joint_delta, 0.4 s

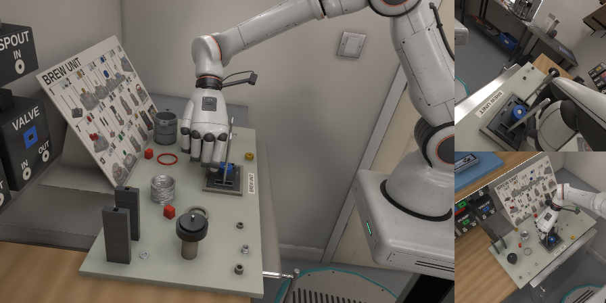R joints 8 32 92 11 91 -151, 583 54 896, -4 3 -100, -19 98 4, 0, tips 25 60 150, 26 78 155, 9 62 101, -14 58 89, -30 56 81. Torso joints 478. Base. Camera 497 716 1342, 7 -86 -51, -98 -15 12

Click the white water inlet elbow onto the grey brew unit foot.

R499515497495499485500t499499503i501497499m500500500r500500500l500500500 B500500500
